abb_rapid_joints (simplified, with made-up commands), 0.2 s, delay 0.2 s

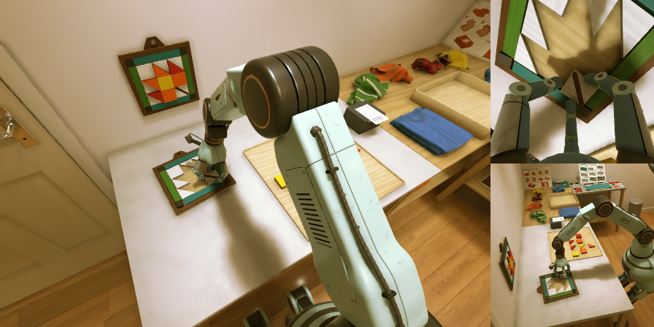R joints -3 37 87 18 50 71, 524 89 38, -5 24 -97, 16 -96 -24, 42, tips 0 -26 145, 27 13 147, -28 13 147. Torso joints 221. Base. Camera 45 177 664, 58 -27 -77, -43 -90 0
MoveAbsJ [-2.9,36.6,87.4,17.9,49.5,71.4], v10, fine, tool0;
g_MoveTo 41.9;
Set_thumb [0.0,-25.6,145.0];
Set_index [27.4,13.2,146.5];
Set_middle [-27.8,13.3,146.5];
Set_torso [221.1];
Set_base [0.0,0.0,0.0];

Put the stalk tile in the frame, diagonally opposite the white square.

MoveAbsJ [-3.1,36.6,87.6,17.8,49.4,71.5], v10, fine, tool0;
g_MoveTo 45.3;
Set_thumb [0.0,-31.8,146.0];
Set_index [27.4,15.7,146.0];
Set_middle [-27.8,15.8,146.0];
Set_base [-0.1,-0.1,0.0];
